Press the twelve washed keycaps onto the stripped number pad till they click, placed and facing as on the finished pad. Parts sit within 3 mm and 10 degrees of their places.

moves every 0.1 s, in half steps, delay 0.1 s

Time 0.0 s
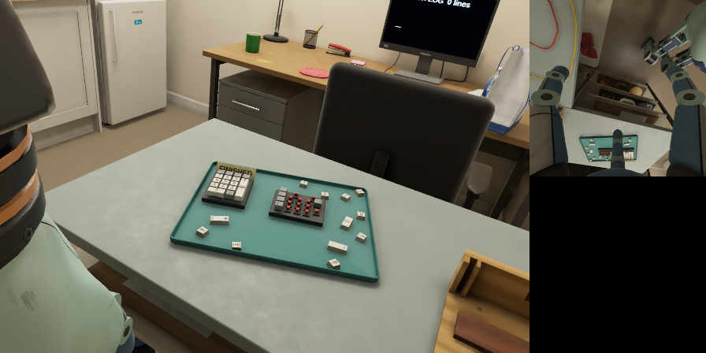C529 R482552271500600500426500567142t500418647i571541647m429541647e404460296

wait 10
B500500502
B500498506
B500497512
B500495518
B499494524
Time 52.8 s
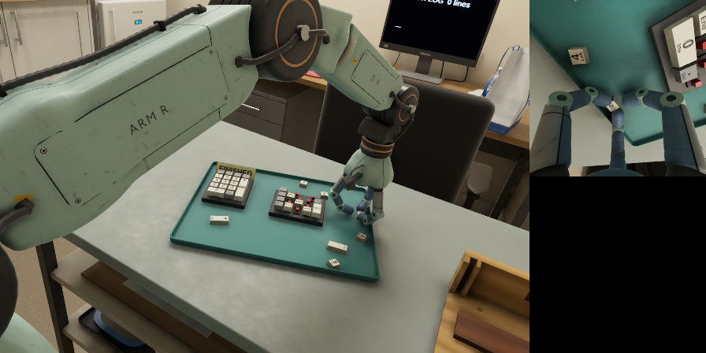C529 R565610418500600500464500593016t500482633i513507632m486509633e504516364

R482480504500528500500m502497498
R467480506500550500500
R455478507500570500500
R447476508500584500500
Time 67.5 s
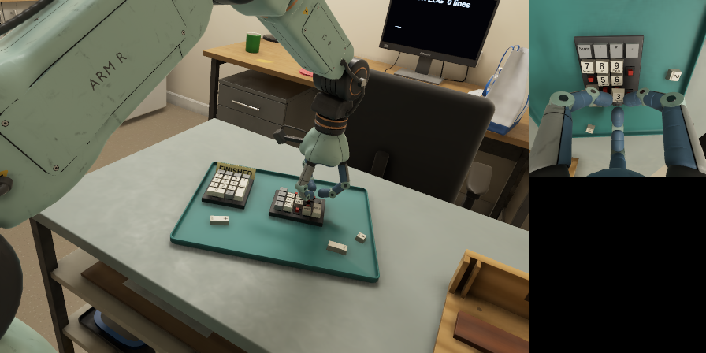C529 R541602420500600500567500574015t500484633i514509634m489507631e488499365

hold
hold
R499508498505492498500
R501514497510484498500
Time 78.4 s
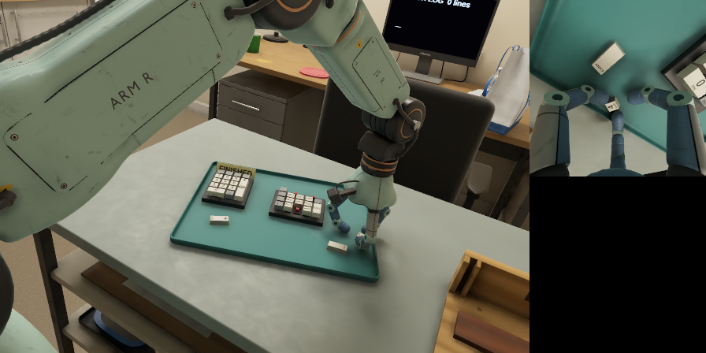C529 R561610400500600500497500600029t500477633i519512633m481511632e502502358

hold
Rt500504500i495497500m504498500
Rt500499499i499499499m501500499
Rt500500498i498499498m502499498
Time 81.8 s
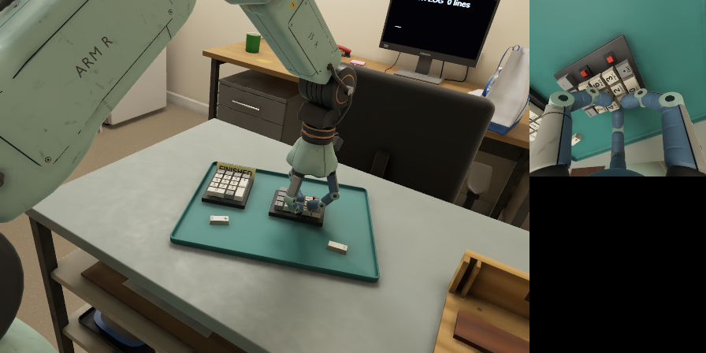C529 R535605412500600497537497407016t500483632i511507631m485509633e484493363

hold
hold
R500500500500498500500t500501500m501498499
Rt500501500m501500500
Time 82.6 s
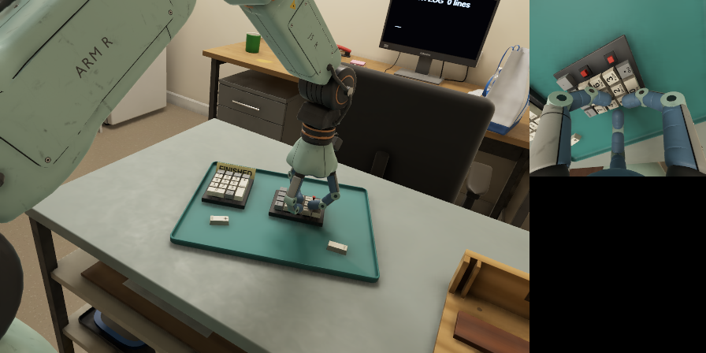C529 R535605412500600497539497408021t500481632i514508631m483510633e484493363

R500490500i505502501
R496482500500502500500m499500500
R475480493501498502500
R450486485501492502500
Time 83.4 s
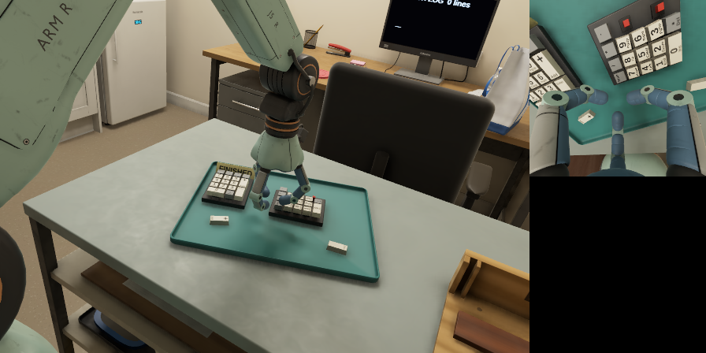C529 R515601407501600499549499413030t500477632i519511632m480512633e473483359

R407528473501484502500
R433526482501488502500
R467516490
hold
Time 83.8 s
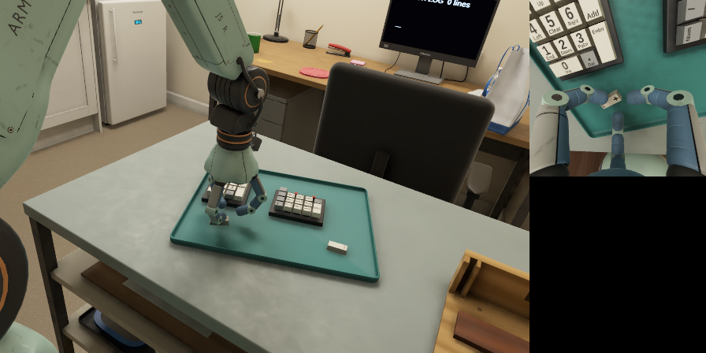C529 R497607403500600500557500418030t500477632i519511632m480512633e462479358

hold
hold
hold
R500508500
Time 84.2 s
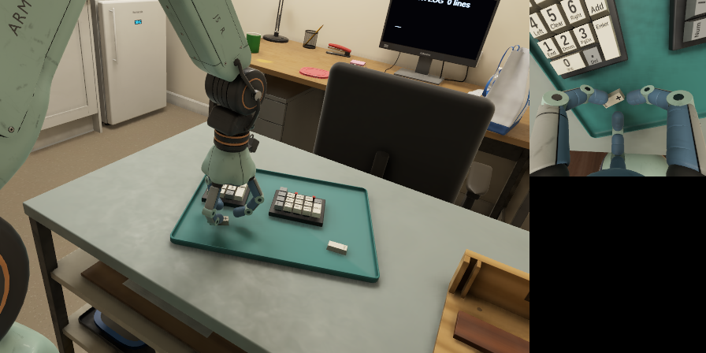C529 R497607402500600500557500418030t500477632i519511632m480512633e462479358

R500516500500498500500
R498518501
R498512501
R500506500
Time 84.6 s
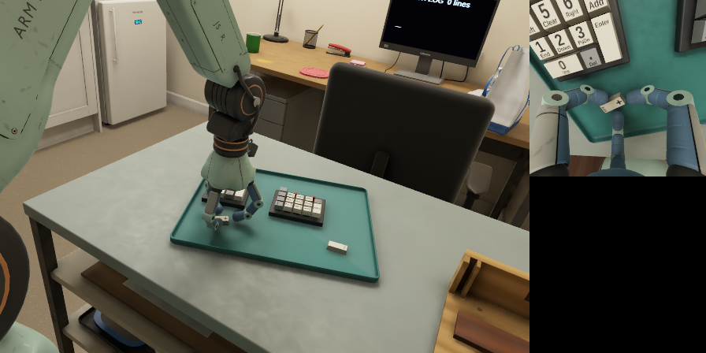C529 R497610403500600500558500419030t500477632i519511632m480512633e462480359

hold
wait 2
Rt500506500i496498500m505497499
hold
Ri496498500m505497500
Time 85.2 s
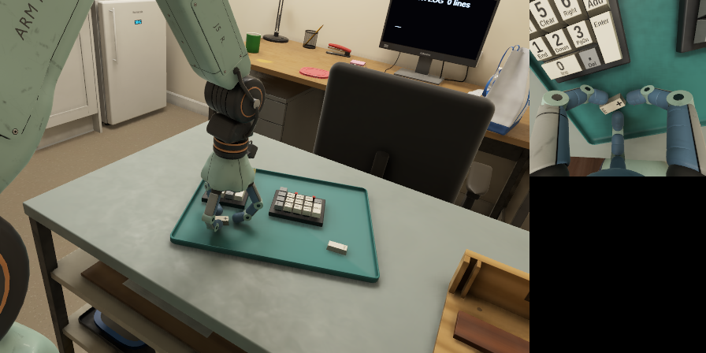C529 R497611403500600500558500419028t500478632i519511632m481511633e463481360

Rt500504500i496498500m504498500
Rt500503500i496498500m504498500
Rt500499500i499500500m501499500
R500500500t500499499i499500499m501498498
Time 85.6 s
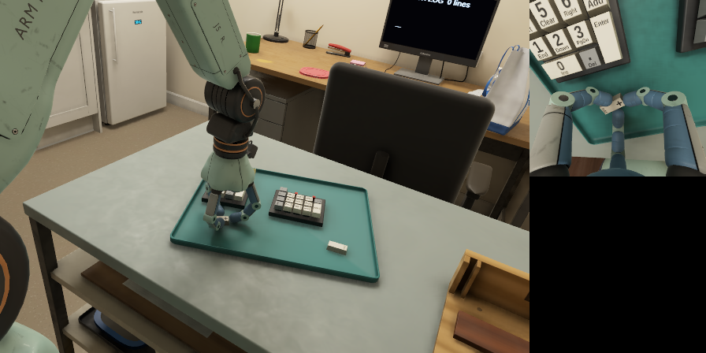C529 R497611403500600500558500419017t500483633i514508632m486509633e463481360

Ri500500499
R500496500t500503499i498499499m503498499
R500486500m502498500
R505482502500490500500
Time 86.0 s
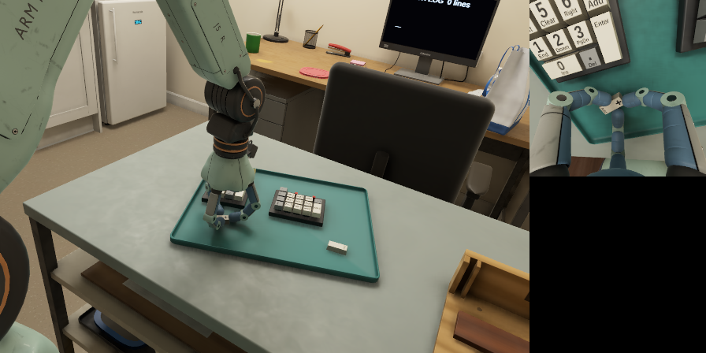C529 R497610403500600500558500419017t500482633i513508632m486508632e462481359

R512482508500470500500
R521484517500448500500m502497498
R530484524500428500500
R534484527500414500500
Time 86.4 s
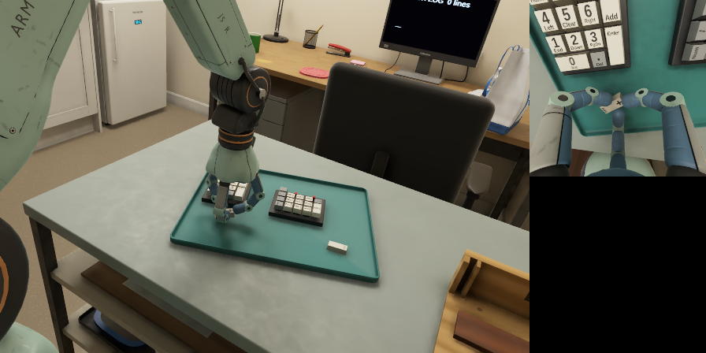C529 R499606404500600500574500433016t500483633i512508632m486509633e463480358

R537484530500406500500
R540484531500404500500
R539488529500404500500
R539490529500404500500
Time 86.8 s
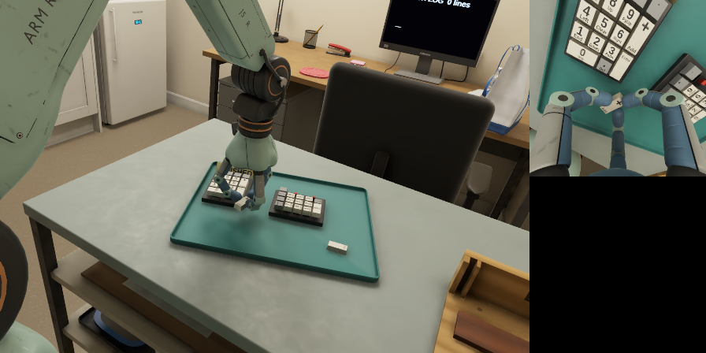C529 R507603410500600500600500495016t500483633i512508632m486509633e467482360

R540492531500402500500
R538494531500402500500
R540496531500400500500i500499500
R539500529502402499500
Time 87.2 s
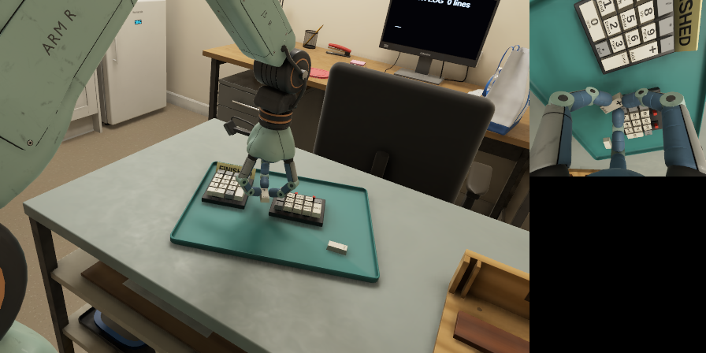C529 R516601417500600500578500563016t500483633i512508632m486509633e472487363

R539502529502404499500
R537504530500406500500
R537504530500408500500
R531506526500420500500
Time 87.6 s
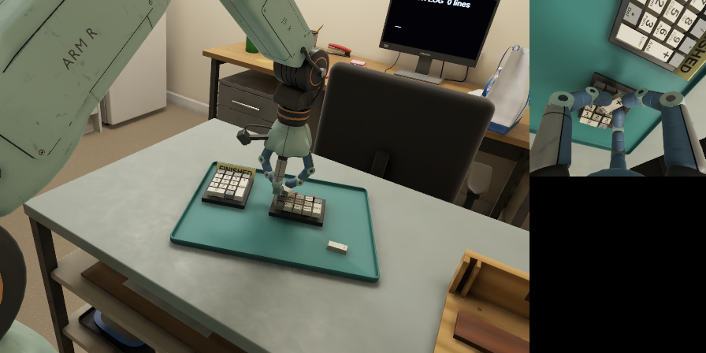C529 R525601423500600500517500599016t500483633i513507632m486509633e478493366

R526508519502436499500
R516508511502456499500
R507504506
R501502502499496498500
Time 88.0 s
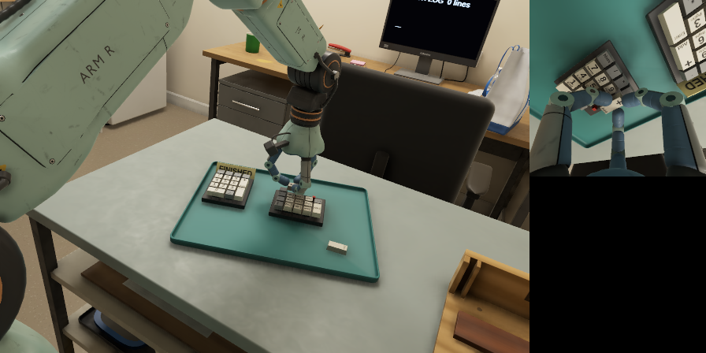C529 R530602427500600501469499595016t500483633i513507632m486509633e482498368

hold
hold
hold
R502506499501504502500
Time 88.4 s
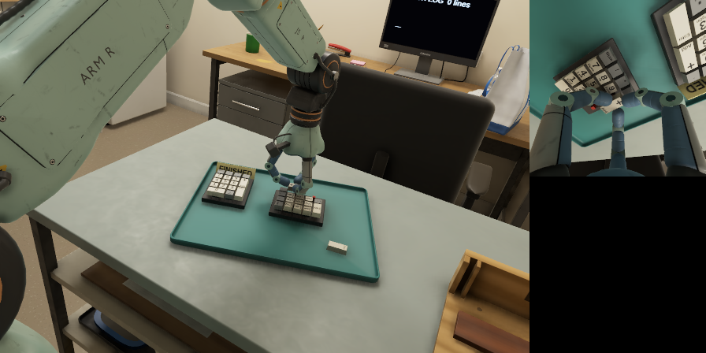C529 R530603427501600500467500595016t500483633i513507632m486509633e482498368

R502512499502508504500
R503512501
R501508502
hold
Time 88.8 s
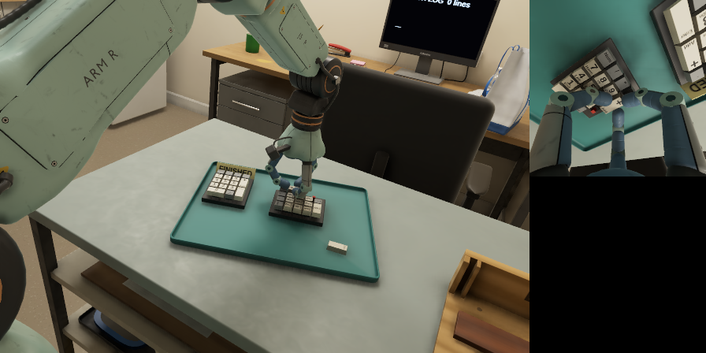C529 R531604427499600501471499596016t500483633i513507632m486509633e483499368

hold
hold
hold
Rt500501499m501498499
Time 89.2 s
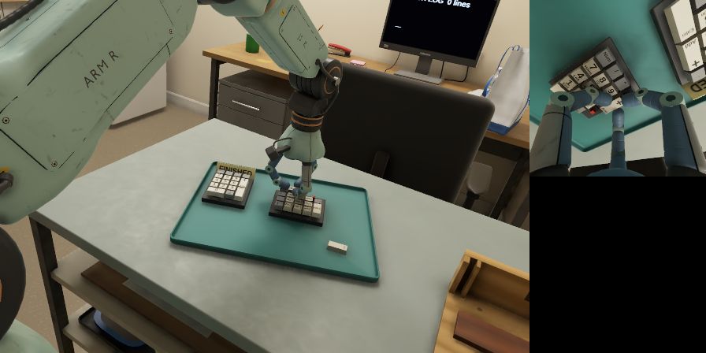C529 R531605427499600501471499596016t500483633i513507632m486509633e483500369

R500502500500498500500t500500501m501500500
Rt500498500i502501500m498501500
Rt500495500i504502500m496502500
Rt500493500i506504500m494503499
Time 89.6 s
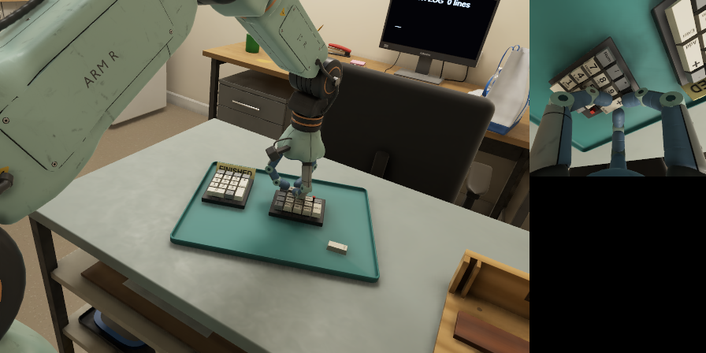C529 R531605427499600501470499595016t500483633i513507632m486509633e483500369

R500498500t500493500
R499490498500502500500i504502501m497501500
R502480495t500498500i502501501m499500500
R512480477500504500500t500501500
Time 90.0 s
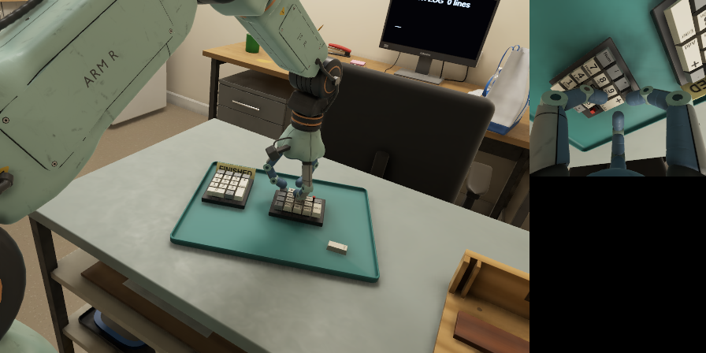C529 R531604427499600501470499596030t500475633i519511632m481512633e483499368

R525484454500504500500t500502500
R540492421500506500500t500502500
R550500399499506498500
R554514391499506498500
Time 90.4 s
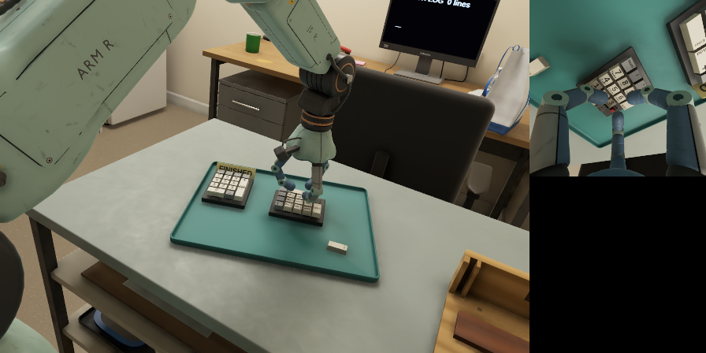C529 R536601417499600501474499596030t500477633i519511633m480512633e485493363

R553524393497508499500
R544528413
R532526438498504501500
R517516469
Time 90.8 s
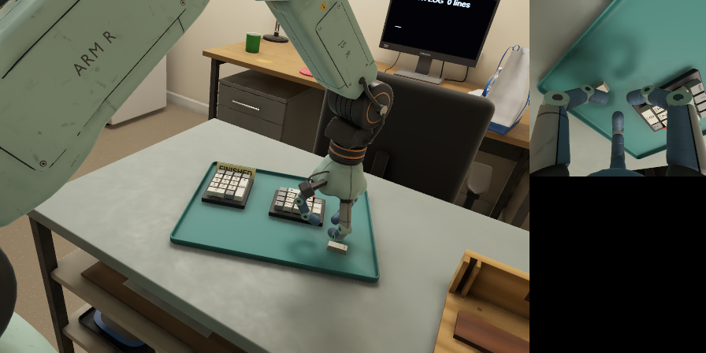C529 R546605395500600501478499598029t500477633i519511633m480512633e491489355

hold
R499500498499500498500
hold
hold
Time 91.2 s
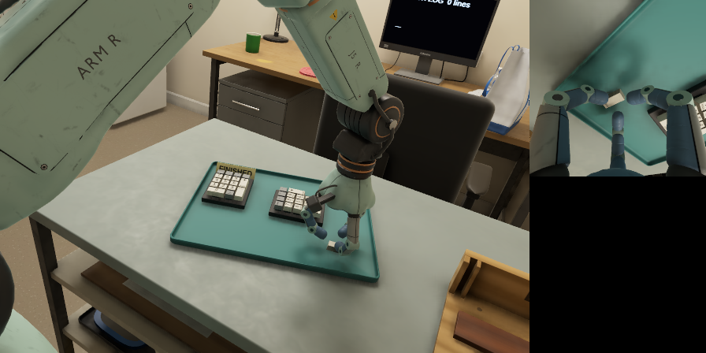C529 R548607391500600500479500598029t500477633i519511633m480512633e493489354

hold
R500508500
R500516500
R500516500
R500510500
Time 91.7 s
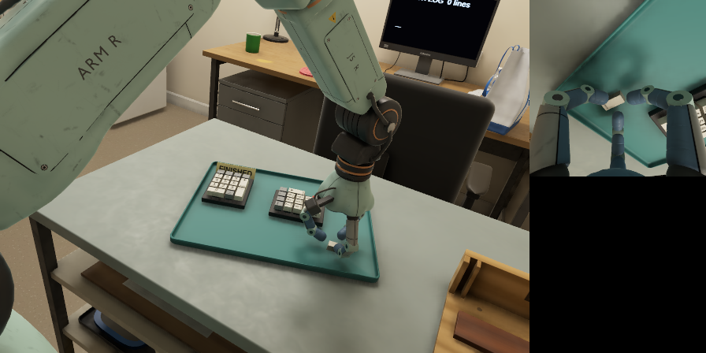C529 R548609391500600500479500598029t500477633i519511633m480512633e493490354

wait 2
R500500500
hold
Rt500505500i496498500m504497500
hold
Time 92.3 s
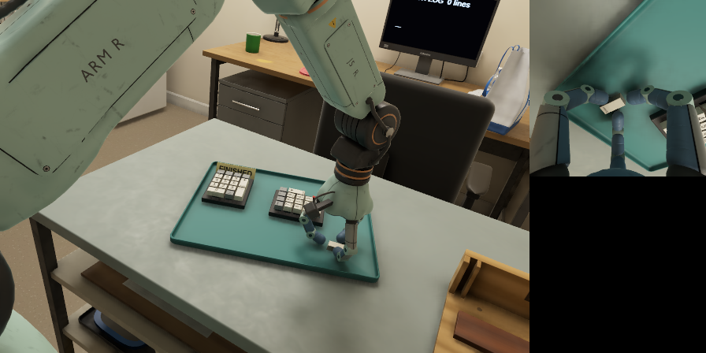C529 R548610391500600500479500598029t500477633i519511633m480512633e494491354

Ri496498500m504497500
Rt500504500i496498500m505497500
Ri496498500m505497500
Rt500504500i496498500m504498500
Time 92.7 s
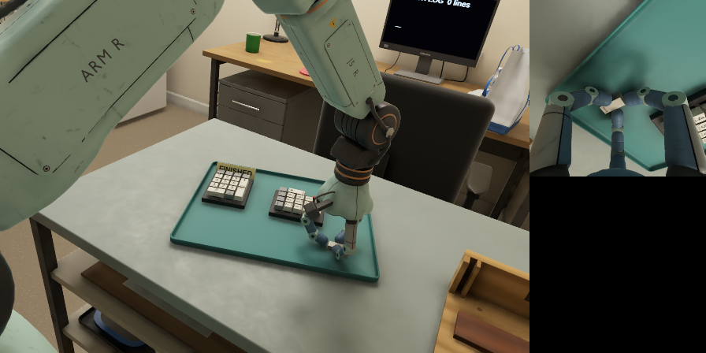C529 R548610391500600500479500598018t500483633i515508633m485509633e494491354

Rt500500499i499499499m502498498
Rm502498497
hold
R500492500m501498498
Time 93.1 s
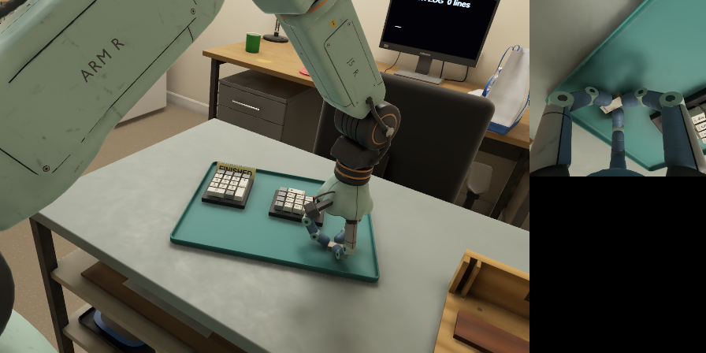C529 R548610391500600500479500598016t500482633i513507632m486509633e494491354

R498484501500504500500
R499482507500522500500
R498484516500544500500
R497484528500566500500
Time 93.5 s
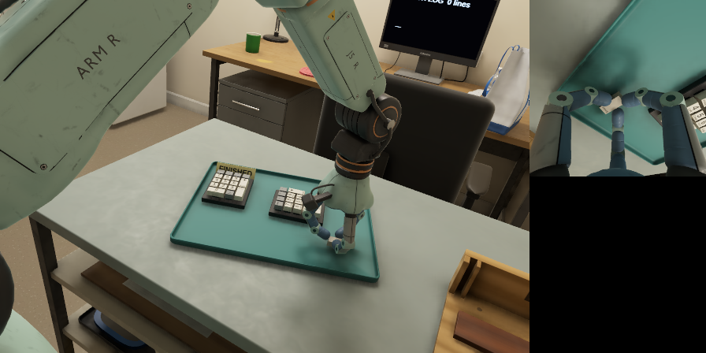C529 R548607392500600500491500600017t500482633i513507632m486508632e493489354

R496484535500584500500
R495484537500596500500
R495484539500602500500
R497486538500604500500
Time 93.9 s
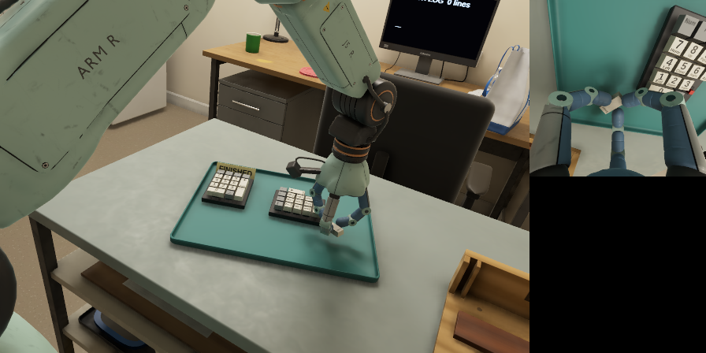C529 R547604399500600500551500586017t500482633i513507632m486508632e491490356

R495488539500606500500
R495490539500604500500
R495492539502602499500
R495496539502602499500
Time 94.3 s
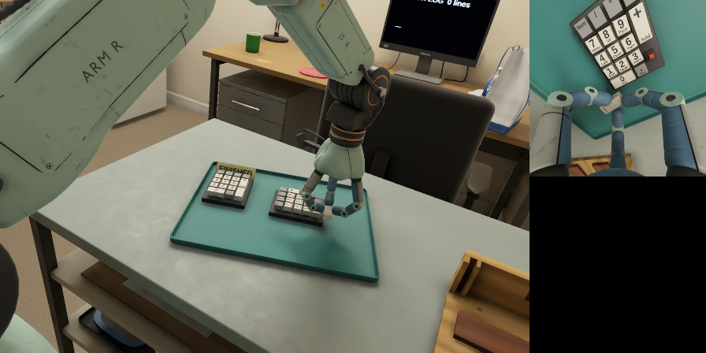C529 R546601408500600500597500524017t500482633i513507632m486508632e490493359

R495498539500602500500
R495500539500604500500
R495502539500602500500
R496502537500600500500
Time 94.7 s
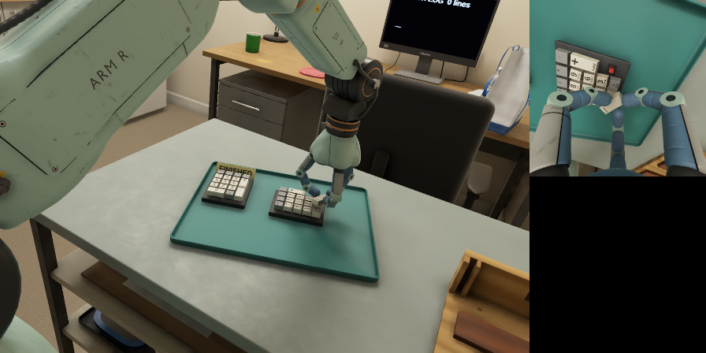C529 R545601416500600500587500450017t500482633i513507632m486508632e490497363

R497504534502592499500
R495506528502578499500
R496508521500558500500
R499506512500532500500
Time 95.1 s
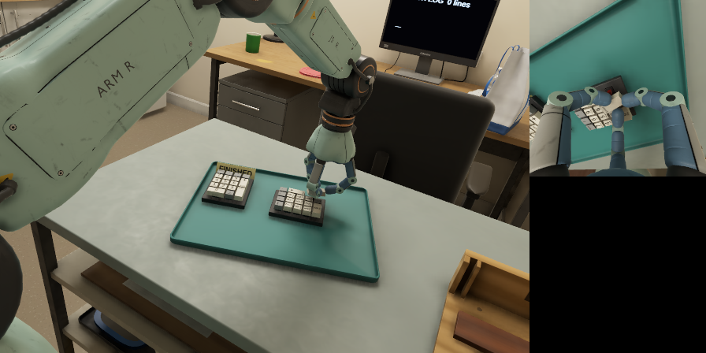C529 R545602423500600500541500409017t500482633i513507632m486508632e491502366

hold
R500500500
hold
hold
R499506498507512495500
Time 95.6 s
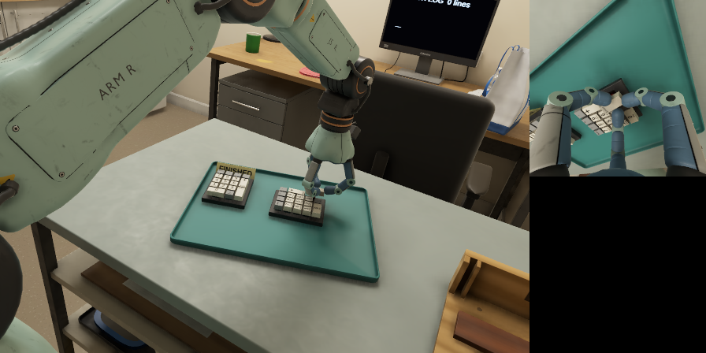C529 R545602424500600500533500406017t500482633i513507632m486508632e491503367

R498510496513520490500
R497510499509514491500t500503499i499500500m501498500
R500508500
hold
